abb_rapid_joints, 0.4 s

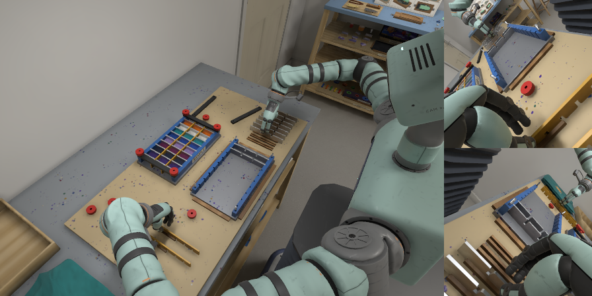R joints 54 78 -52 107 134 -71 -41, 439 -244 53, 0 0 -100, -1 100 0, 11, tips 13 28 105, 20 51 106, 5 51 105. L joints 70 76 -71 87 149 -74 -56, 501 288 57, 0 0 -100, 0 100 0, 11, tips 12 -27 105, 20 -51 105, 6 -51 105. Torso joints 222. Base. Camera 195 530 784, 34 -59 -73, -84 -54 5
T_ROB_R: MoveAbsJ [53.5,77.6,-51.5,106.6,134.3,-71.2,-40.7], vmax, fine, tool0;
T_ROB_R: g_MoveTo 10.9;
T_ROB_R: Set_thumb [13.1,27.7,104.9];
T_ROB_R: Set_index [19.6,51.3,105.7];
T_ROB_R: Set_middle [5.1,51.2,105.0];
T_ROB_L: MoveAbsJ [70.2,76.0,-70.5,87.4,149.0,-74.0,-55.8], vmax, fine, tool0;
T_ROB_L: g_MoveTo 10.9;
T_ROB_L: Set_thumb [12.4,-27.5,104.6];
T_ROB_L: Set_index [20.2,-50.9,105.4];
T_ROB_L: Set_middle [5.5,-51.0,104.8];
Set_torso [222.3];
Set_base [0.0,0.0,0.0];

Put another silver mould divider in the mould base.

T_ROB_R: MoveAbsJ [51.9,76.3,-51.9,106.0,132.3,-69.8,-42.0], vmax, fine, tool0;
T_ROB_R: Set_thumb [13.1,27.4,104.9];
T_ROB_R: Set_index [19.6,51.2,105.7];
T_ROB_R: Set_middle [5.1,51.3,105.0];
T_ROB_L: g_MoveTo 11.5;
T_ROB_L: Set_thumb [12.4,-27.1,104.7];
T_ROB_L: Set_index [20.3,-51.2,105.4];
T_ROB_L: Set_middle [5.5,-51.2,104.9];
Set_base [-0.1,-0.1,0.0];
